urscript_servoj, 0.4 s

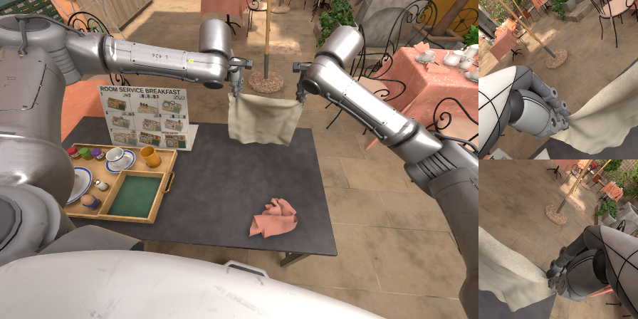R joints 61 31 -48 101 38 -89 55, 720 -58 1173, 0 0 -100, 99 17 0, 0, tips 18 45 133, 26 56 135, 6 54 134, -11 47 60. L joints 78 60 -81 114 51 -68 80, 694 178 1175, 0 0 -100, -100 2 0, 0, tips 17 -44 134, 27 -55 135, 7 -53 135, -12 -46 60. Torso joints 889. Base. Head 14 54. Camera 128 19 1578, 56 14 -82, 25 -97 0
servoj([1.0609, 0.5425, -0.8385, 1.7600, 0.6633, -1.5563, 0.9674]) # right
rq_move(255) # right
set_thumb([0.018, 0.045, 0.133]) # right
set_index([0.026, 0.056, 0.135]) # right
set_middle([0.006, 0.054, 0.134]) # right
set_ring([-0.011, 0.047, 0.060]) # right
servoj([1.3672, 1.0491, -1.4135, 1.9916, 0.8872, -1.1853, 1.4018]) # left
rq_move(255) # left
set_thumb([0.017, -0.044, 0.134]) # left
set_index([0.027, -0.055, 0.135]) # left
set_middle([0.007, -0.053, 0.135]) # left
set_ring([-0.012, -0.046, 0.060]) # left
set_torso([0.889])
set_base([0.000, 0.000, 0.0000])
set_head([0.2505, 0.9489])

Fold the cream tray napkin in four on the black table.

servoj([1.1106, 0.4146, -0.8879, 1.6875, 0.5984, -1.5971, 1.0539]) # right
set_thumb([0.020, 0.064, 0.125]) # right
set_index([0.023, 0.046, 0.131]) # right
set_middle([0.006, 0.045, 0.129]) # right
set_ring([-0.011, 0.046, 0.061]) # right
servoj([1.3096, 1.1751, -1.3943, 2.0146, 0.8935, -1.1175, 1.3337]) # left
set_thumb([0.023, -0.083, 0.113]) # left
set_index([0.020, -0.037, 0.126]) # left
set_middle([0.005, -0.035, 0.124]) # left
set_base([0.000, 0.000, -0.0003])
